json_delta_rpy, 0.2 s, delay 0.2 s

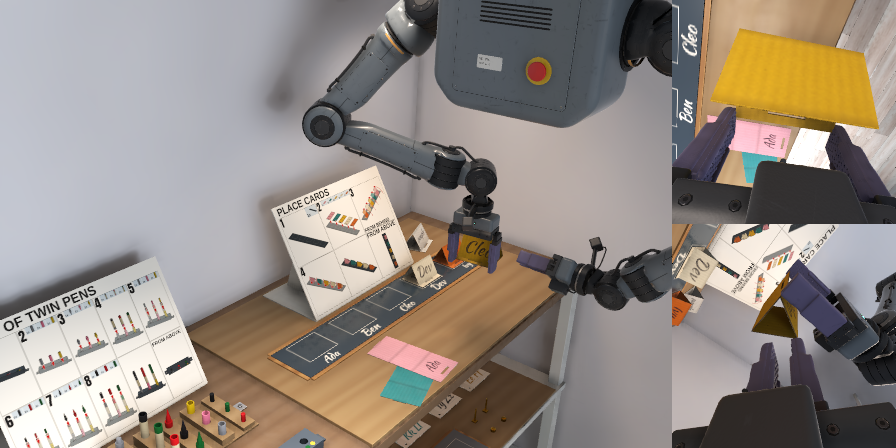R 148 28 232, 0 100 0, -78 0 62, 16. L 96 134 211, -1 0 -100, 11 -99 0, 89. Base. Camera -1273 -601 1004, 70 58 -42, 65 -76 1

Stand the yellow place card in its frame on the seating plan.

{"right": {"position": {"x": 29.4, "y": -0.1, "z": -14.3}, "rotation": {"roll": -0.1, "pitch": 22.9, "yaw": 0.1}}, "left": {"position": {"x": 3.7, "y": 37.9, "z": -27.2}, "rotation": {"roll": -0.5, "pitch": 0.9, "yaw": 18.2}, "grip": 0.88}}
